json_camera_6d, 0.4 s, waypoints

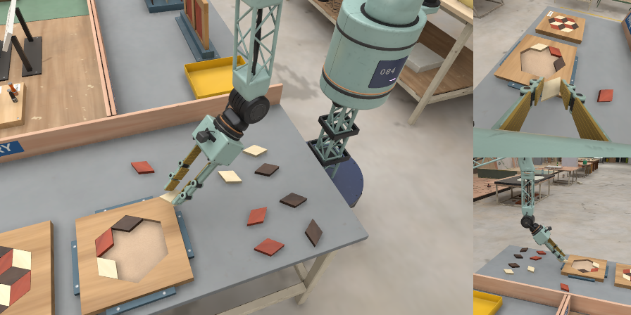R -179 99 974, -63 73 28, -52 -66 54, 46. Base. Camera 928, 5 -65 -76
{"arm": {"position": [-0.179, 0.099, 0.974], "rotation": [-0.582, -0.192, -0.790, -0.519, -0.660, 0.543], "gripper": 0.046}, "base": [0.000, 0.000, 0.000]}

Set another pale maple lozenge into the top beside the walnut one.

{"arm": {"position": [-0.219, 0.136, 0.941], "rotation": [-0.677, -0.460, -0.575, -0.030, -0.763, 0.646], "gripper": 0.036}, "base": [0.000, 0.000, 0.000]}
